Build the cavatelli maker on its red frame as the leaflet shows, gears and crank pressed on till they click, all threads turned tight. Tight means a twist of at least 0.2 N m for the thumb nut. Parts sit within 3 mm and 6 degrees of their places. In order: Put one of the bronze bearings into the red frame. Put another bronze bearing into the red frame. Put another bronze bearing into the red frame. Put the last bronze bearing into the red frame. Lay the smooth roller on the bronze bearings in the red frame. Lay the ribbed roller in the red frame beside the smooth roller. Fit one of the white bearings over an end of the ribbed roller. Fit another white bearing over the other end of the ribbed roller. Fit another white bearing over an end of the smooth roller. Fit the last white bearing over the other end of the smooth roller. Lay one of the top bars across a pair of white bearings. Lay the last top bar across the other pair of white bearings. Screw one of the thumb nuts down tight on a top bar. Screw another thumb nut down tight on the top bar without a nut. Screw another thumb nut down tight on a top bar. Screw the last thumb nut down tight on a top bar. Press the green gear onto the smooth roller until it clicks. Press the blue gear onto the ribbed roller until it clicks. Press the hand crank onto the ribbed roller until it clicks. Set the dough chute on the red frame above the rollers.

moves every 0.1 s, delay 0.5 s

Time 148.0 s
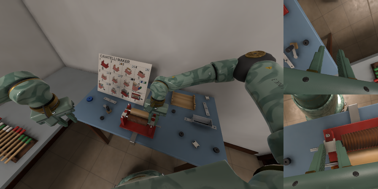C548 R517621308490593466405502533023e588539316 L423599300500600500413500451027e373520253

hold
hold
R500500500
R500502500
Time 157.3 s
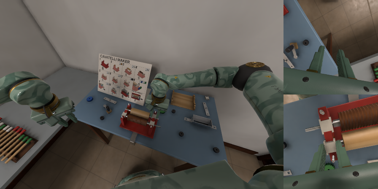C548 R520622319496598482406502533023e591547314 L423599300500600500413500451027e373520253

R500500500500500500500
hold
hold
hold
R500500500500500500510
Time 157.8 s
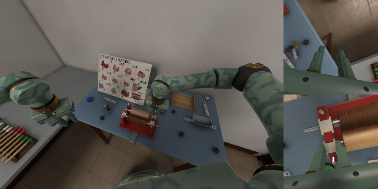C548 R520623319496599484406501533023e592547314 L423599300500600500413500451027e373520253

R500500500500500500505
hold
hold
R502494501500501500500
R506480504501503500500
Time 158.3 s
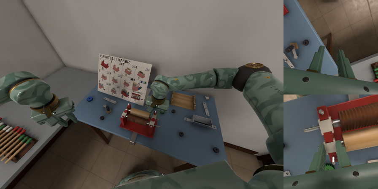C548 R520623318496599484406501533023e591547314 L423599300500600500413500451027e373520253

R513470508501510500500
R524473513501524499500
R531482516501537499500
R531490516501543499500
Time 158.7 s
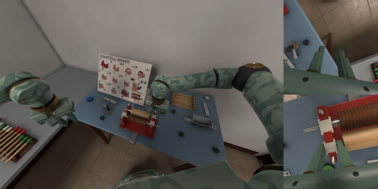C548 R520623319496599484406501533028e591547314 L423599300500600500413500451027e373520252

R528495513501545498500
R527497513501546498500
R527499513500546498503
R528500512500546498500
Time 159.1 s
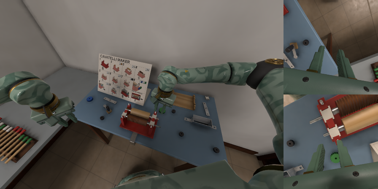C548 R528612323493599487417501555028e599542311 L423599300500600500413500451027e373520252

R529500512500546497500
R528500512499546497500
R528500512499547498500
R528501512499546498500
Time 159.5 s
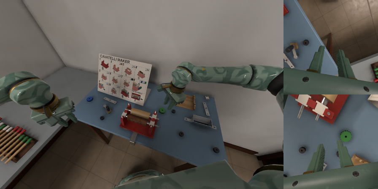C548 R540610329489599496469501595028e610543303 L423599300500600500413500451027e373520252

R528501512498546498504
R528501511498546498500
R528502511498547498500
R528502511497547499500
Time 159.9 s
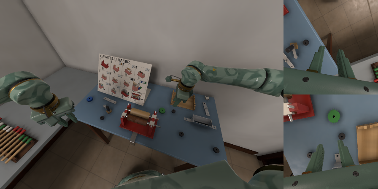C548 R552611334493600502536501593031e617544297 L423599300500600500413500451027e373520252

R528502511497547500500
R528502511497547500500
R528502511497546500503
R527503511498546501500
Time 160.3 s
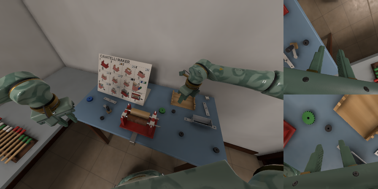C548 R564611339497600503587501549035e621545292 L423599300500600500413500451027e373520252

R527503511498546501500
R527503511498547502500e503499496
R527503511498547502500
R527503511499546502500
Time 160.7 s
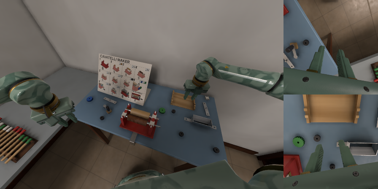C548 R576612344499600500598501482035e623546290 L423599300500600500413500451027e373520252

R527504511499546503503
R526504512499546503500
R526505512500546503500
R526505512500546503500
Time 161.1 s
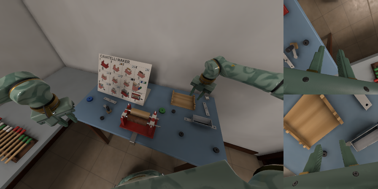C548 R587614349496600498564501423038e624547288 L423599300500600500413500451027e373521252

R526504512501546503500
R527505513501546502500
R527506513501546502500
R527506512502546503500
